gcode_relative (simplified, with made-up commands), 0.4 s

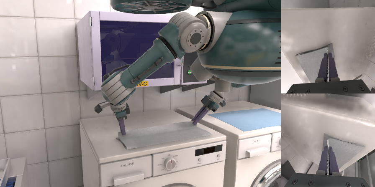R 405 -107 44, 30 53 -79, -94 1 -35, 3. L 405 263 46, 36 -23 -90, 93 0 37, 3. Camera -519 545 394, 91 -36 -18, -37 -93 -1

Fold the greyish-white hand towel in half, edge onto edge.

T1 G91 G1 X0.0 Y0.0 Z0.0 A0.0 B0.0 C0.0 S13.9
T2 G91 G1 X0.0 Y0.0 Z0.0 A0.0 B0.0 C0.0 S14.5
